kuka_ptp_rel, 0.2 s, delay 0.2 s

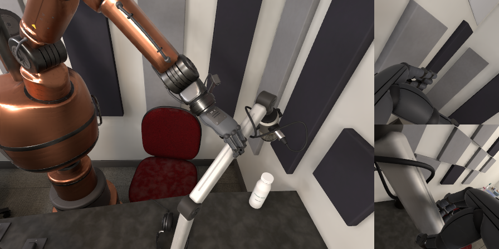R joints 76 22 8 94 63 -18 -37, 217 -778 1394, 29 -27 -92, -24 -95 20, 36, tips 13 15 104, 17 64 106, 4 65 106, -10 68 102. L joints 6 -14 -3 136 96 42 -42, 401 115 1660, 22 -97 -8, -97 -23 11, 81, tips 13 10 103, 18 -89 104, 3 -89 105, -11 -90 102. Torso joints 520. Camera -152 -923 1745, 61 49 -62, 66 -75 6

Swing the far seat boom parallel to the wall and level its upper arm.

R: PTP_REL {A1 -0.11, A2 0.13, A3 -0.17, A4 -0.30, A5 0.41, A6 0.14, A7 -0.40}
R: GRIP(28.7)
R: SET_thumb({thumb_x 0.1, thumb_y 3.6, thumb_z -0.4})
R: SET_index({index_x 0.1, index_y 0.0, index_z 0.3})
R: SET_middle({middle_x 0.0, middle_y -1.3, middle_z -0.5})
L: PTP_REL {A1 -0.04, A2 -0.01, A3 0.07, A4 0.03, A5 0.09, A6 -0.08, A7 -0.04}
